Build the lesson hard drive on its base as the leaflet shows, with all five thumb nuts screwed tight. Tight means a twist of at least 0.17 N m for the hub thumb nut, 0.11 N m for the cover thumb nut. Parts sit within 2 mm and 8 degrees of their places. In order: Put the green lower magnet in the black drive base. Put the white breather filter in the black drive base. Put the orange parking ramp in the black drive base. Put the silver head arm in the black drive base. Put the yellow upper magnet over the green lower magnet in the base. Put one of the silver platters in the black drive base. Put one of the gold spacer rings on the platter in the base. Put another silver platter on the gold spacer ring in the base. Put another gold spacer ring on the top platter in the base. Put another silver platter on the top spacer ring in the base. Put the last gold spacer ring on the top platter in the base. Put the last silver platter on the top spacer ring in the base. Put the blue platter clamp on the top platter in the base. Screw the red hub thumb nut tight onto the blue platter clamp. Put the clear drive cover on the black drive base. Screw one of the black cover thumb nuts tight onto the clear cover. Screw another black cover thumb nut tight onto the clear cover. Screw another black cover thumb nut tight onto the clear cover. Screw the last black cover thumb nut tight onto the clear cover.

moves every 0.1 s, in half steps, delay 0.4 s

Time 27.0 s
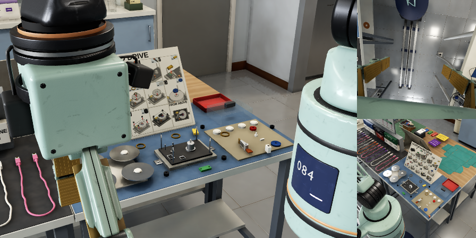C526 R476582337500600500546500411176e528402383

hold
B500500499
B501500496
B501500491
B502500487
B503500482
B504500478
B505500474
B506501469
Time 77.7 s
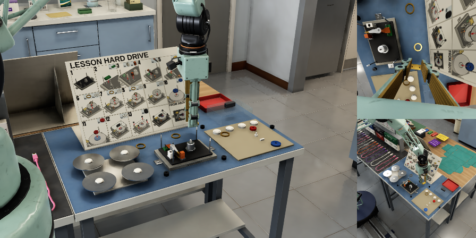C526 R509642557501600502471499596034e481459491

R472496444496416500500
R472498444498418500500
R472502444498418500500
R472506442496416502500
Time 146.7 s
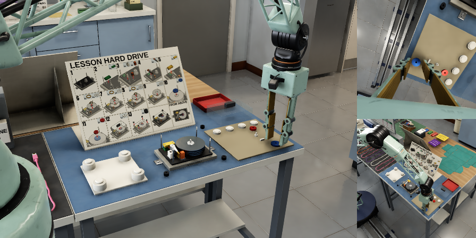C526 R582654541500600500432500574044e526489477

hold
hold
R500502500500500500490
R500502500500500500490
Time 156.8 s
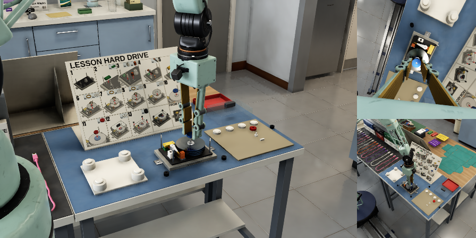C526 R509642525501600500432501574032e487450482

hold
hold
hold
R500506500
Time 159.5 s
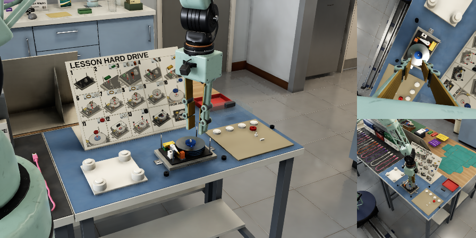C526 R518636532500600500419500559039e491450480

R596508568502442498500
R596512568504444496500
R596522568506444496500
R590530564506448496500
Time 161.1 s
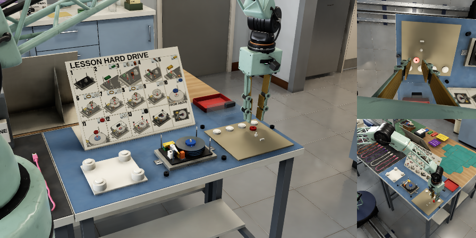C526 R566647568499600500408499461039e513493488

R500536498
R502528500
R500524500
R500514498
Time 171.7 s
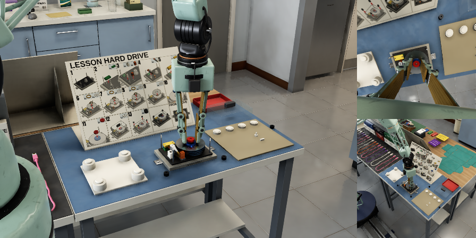C526 R509646526500600500598500519030e488453484

R500500500500416500500
R500500500500416500500
R500500500500416500500
R500500500500416500500
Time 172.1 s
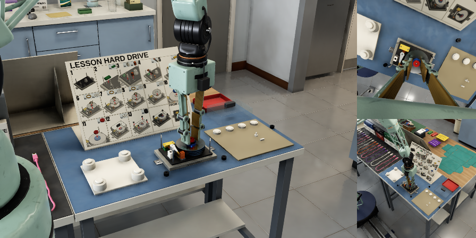C526 R509646525500600500563500577030e488453483

R500500500500414500500
R500500500500414500500
R500500500500416500500
R500500500500416500500
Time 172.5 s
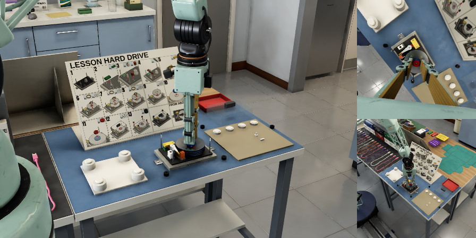C526 R509645525500600500507500600030e488453483

R500500500500416500500
R500500500500416500500
R500500500500416500500
R500500500500416500500
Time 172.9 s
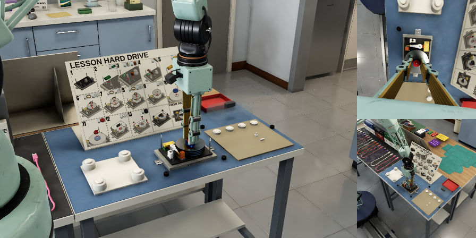C526 R509646526500600500448500585030e488453483

R500500500500416500500
R500500500500416500500
R500500500500416500500
R500500500500416498500
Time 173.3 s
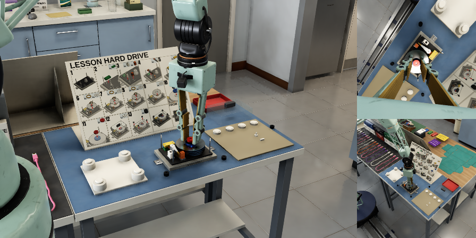C526 R509646526500600500408500540030e488453483

R500500500500414498500
R500500500500416500500
R500500500500416500500
R500500500500416500500
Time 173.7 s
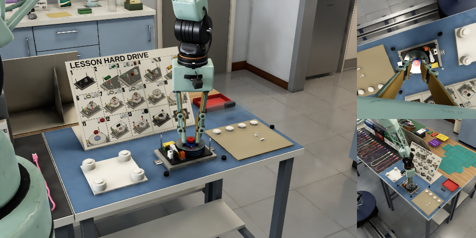C526 R509645526500600500402500479030e488453483

R500500500500416500500
R500500500500416500500
R500500500500416500500
R500500500500416500500
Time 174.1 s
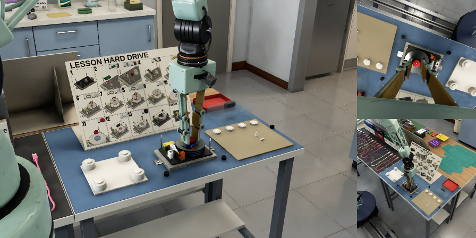C526 R509646526500600500432500427030e488453484

R500500500500416500500
R500500500500416500500
R500500500500414500500
R500500500500434500500
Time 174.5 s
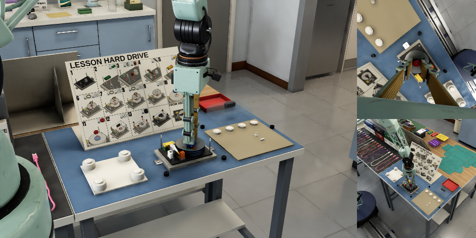C526 R509646526500600500487500401030e488453483

R500500500500466500500
hold
hold
hold
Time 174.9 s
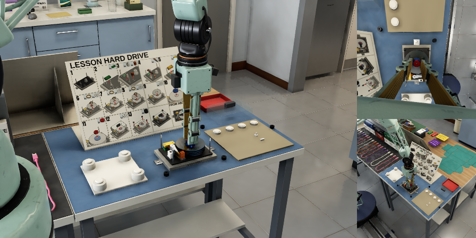C526 R509646526500600500540500408030e488453483

R500500500500502500487
hold
hold
hold
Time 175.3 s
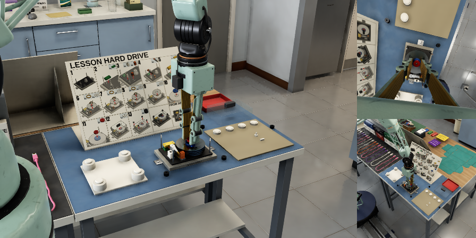C526 R509646526500600500553500415030e488453484

hold
hold
R500500500500518500493
R500500500500550500504
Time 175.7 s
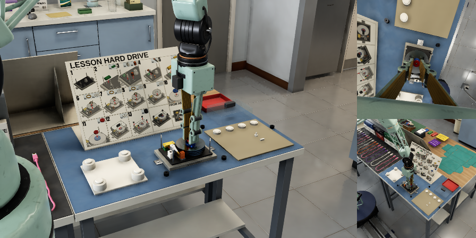C526 R509646525500600500553500415022e488453483

R500500500500576500500
R500500500500584500500
R500500500500584500500
R500500500500584500500
R500500500500586500500
R500500500500584500500
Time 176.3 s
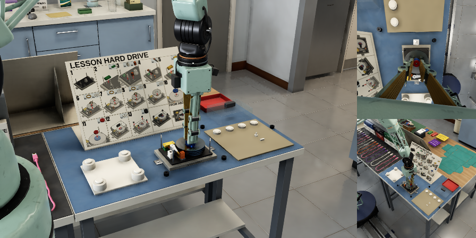C526 R509646525500600500516500401022e488453483

R500500500500584500500
R500500500500584500500
R500500500500586500500
R500500500500584500500
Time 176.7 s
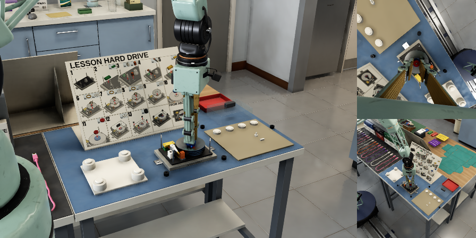C526 R509646525500600500456500410022e488453483

R500500500500584500500
R500500500500584500500
R500500500500584500500
R500500500500584500500
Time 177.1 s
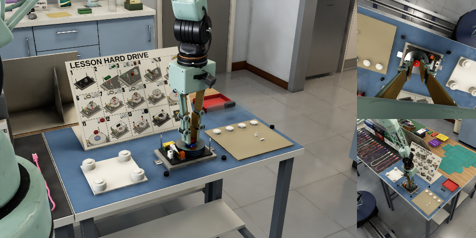C526 R509646525500600500412500452022e488453484

R500500500500586500500
R500500500500586500500
R500500500500584500500
R500500500500584500500
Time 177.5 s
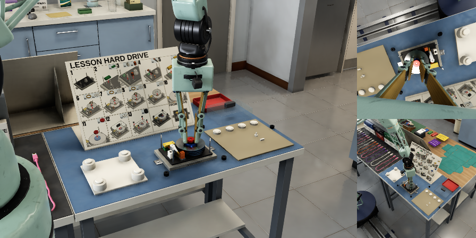C526 R509646525500600500400500503022e488453484

R500500500500584500500
R500500500500584500500
R500500500500584500500
R500500500502586500500
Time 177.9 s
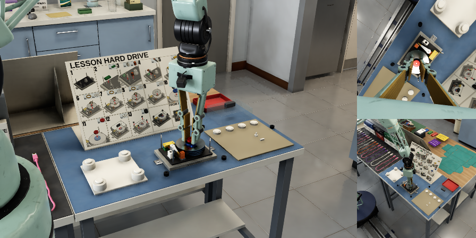C526 R509646525500600500425500566022e488453484

R500500500500586500500
R500500500500584500500
R500500500500584500500
R500500500500584500500
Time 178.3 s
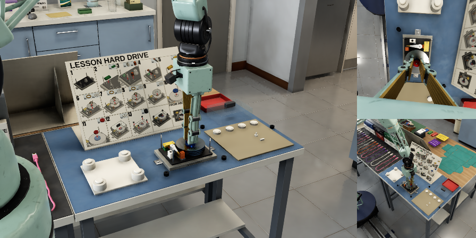C526 R509646525500600500477500597022e488453484

R500500500500584500500
R500500500500584500500
R500500500500584500500
R500500500500584500500
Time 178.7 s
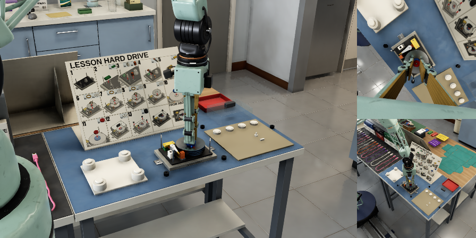C526 R509646525500600500538500593022e488453484

R500500500500584500500
R500500500500586500500
R500500500500586500500
R500500500500582500500
